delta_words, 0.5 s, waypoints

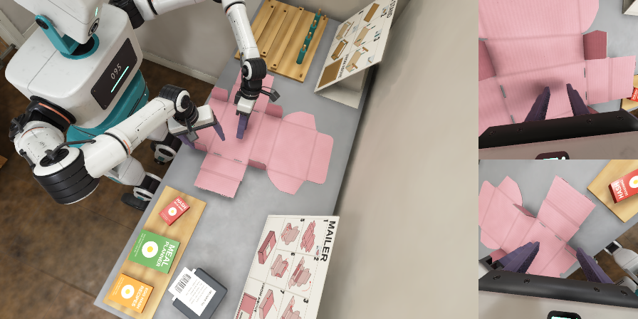R -67 842 412, 26 97 3, -95 26 -19, 96. L 55 921 495, -10 94 -32, -29 -34 -90, 44. Base. Camera 959, 5 92 38, 100 -5 0

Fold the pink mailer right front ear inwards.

R left 42 down 7 away 19 tipaway 1 cw 20 tipright 2 L tipaway 0
